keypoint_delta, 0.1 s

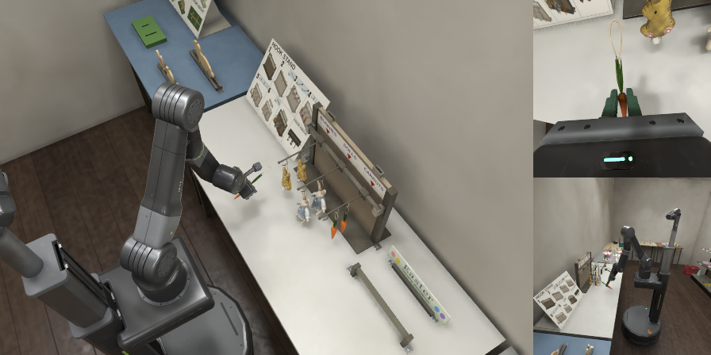R -118 1353 880, 22 87 45, 59 25 -77, 15. Base. Camera 1456, -3 83 56, 100 4 0

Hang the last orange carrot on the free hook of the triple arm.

R520503448533485510527481517 B500500500
